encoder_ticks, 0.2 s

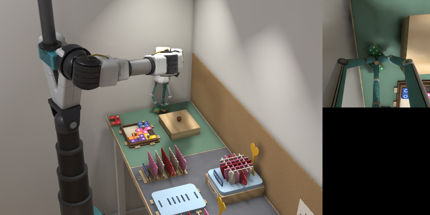R joints 80 2 -107 52 -88 70 10, 588 94 46, 0 1 -100, -76 -65 0, 8, tips 0 -9 199, 9 5 199, -10 6 199. Torso joints 472. Base. Camera -688 -1647 1375, 50 69 -53, 81 -59 0
2953,2074,833,2637,1049,2840,2160,8,0,-9,199,9,5,199,-10,6,199,472,0,0,2048

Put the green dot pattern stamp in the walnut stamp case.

3003,2132,836,2781,1046,2860,2171,0,0,0,196,-3,-2,193,2,-1,194,472,0,0,2048
